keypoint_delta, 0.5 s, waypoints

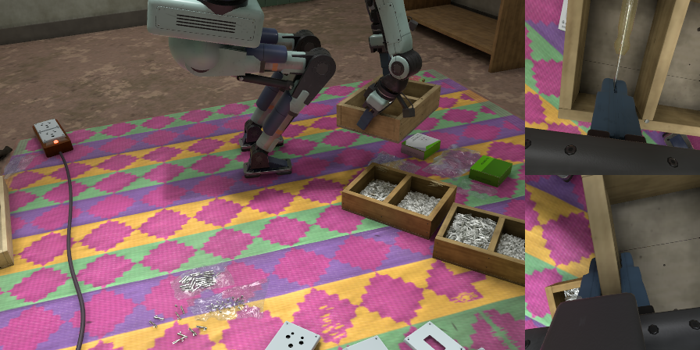R 252 616 1245, -36 86 35, 65 -3 76, 20. L 352 530 1414, 15 98 -12, -65 0 -76, 1. Camera 829, -4 53 85, 100 8 0

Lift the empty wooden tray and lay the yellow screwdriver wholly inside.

R498498498519500519494500490 L498531501504500501498500494
